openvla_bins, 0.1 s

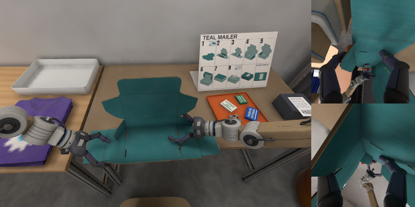R 73 103 648, -88 2 48, -6 99 -15, 82, tips 0 -50 147, 0 49 146. L -191 191 569, 62 48 63, -20 -68 71, 82, tips 0 49 146, 0 -49 147. Base. Head -1 49. Camera 599, 0 -65 -76

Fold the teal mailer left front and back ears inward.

128 128 128 128 128 128 199 128 128 128 128 128 128 129 121 134 126 127 127 165 128 128 128 128 128 128 128 128 128 128 128
